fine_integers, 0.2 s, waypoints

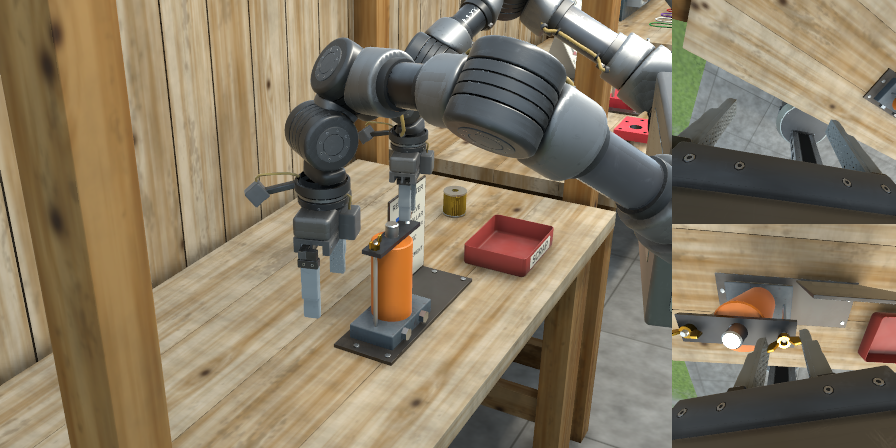R 534 -153 225, 0 0 -100, 1 -100 0, 38. L 549 333 331, 0 0 -100, 0 -100 0, 110. Base. Camera 256 1306 905, 25 -87 -43, -96 -26 -2
53384,-15338,22459,-31399,-134,-9,3830,54870,33271,33054,31414,-7,-3,11000,0,0,0

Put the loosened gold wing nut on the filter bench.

53207,-15303,24291,-31399,-113,-12,2896,54871,33286,33057,31414,-6,2,11000,14,0,-2
